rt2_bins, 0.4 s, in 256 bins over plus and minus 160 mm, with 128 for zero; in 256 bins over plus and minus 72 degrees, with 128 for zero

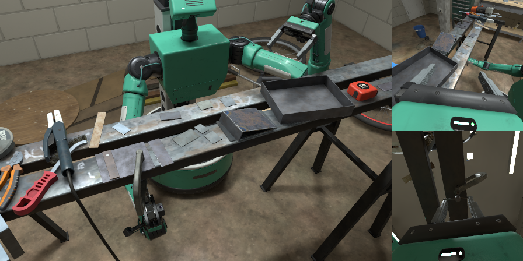R 711 -414 709, 10 -8 99, 99 -6 -11, 50. L 538 146 1025, 31 -82 -48, -95 -32 -7, 110. Camera 1358 -538 1563, -68 30 -66, 39 92 1

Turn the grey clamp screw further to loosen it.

0 127 129 131 119 128 57 139 128 128 128 128 128 128 0
